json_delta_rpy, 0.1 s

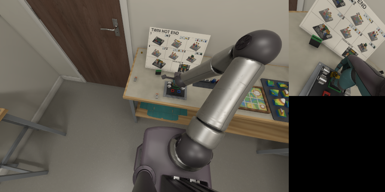R 544 11 40, 5 -1 -100, 99 -11 5, 11, tips 15 28 124, 15 65 126, 6 44 74, -10 40 67, -21 40 60. Base. Camera 6 162 791, 46 7 -88, 14 -99 0

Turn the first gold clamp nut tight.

{"arm": {"position": {"x": 0.0, "y": 0.7, "z": 0.3}, "rotation": {"roll": 0.2, "pitch": 0.1, "yaw": 3.0}, "grip": 0.12}}
